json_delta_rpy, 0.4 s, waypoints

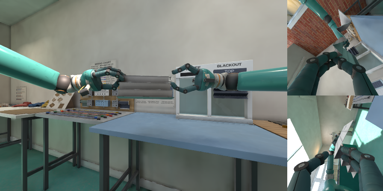R 627 -128 1053, 0 100 6, 16 6 -99, 30, tips 0 -24 145, 12 23 146, -12 23 146. L 597 83 1050, -7 -99 10, 66 -12 -74, 0, tips 0 3 143, 12 -3 145, -12 -2 145. Base. Head 0 0. Camera 185 0 984, 100 0 0, 0 -100 0

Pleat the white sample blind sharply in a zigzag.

{"right": {"position": {"x": 16.3, "y": 20.1, "z": -14.6}, "rotation": {"roll": 16.4, "pitch": 26.7, "yaw": 5.4}, "grip": 0.13, "thumb": {"thumb_x": 0.0, "thumb_y": 7.0, "thumb_z": 0.0}, "index": {"index_x": 0.0, "index_y": -8.6, "index_z": 0.0}, "middle": {"middle_x": 0.0, "middle_y": -8.5, "middle_z": 0.0}}, "left": {"position": {"x": 0.4, "y": 0.0, "z": -0.3}, "thumb": {"thumb_x": 0.0, "thumb_y": -19.5, "thumb_z": -12.2}, "index": {"index_x": 0.0, "index_y": 15.5, "index_z": -8.4}, "middle": {"middle_x": 0.0, "middle_y": 15.6, "middle_z": -8.9}}, "base": {"forward": 0.1, "left": 0.1, "turn_left": 0.0}}
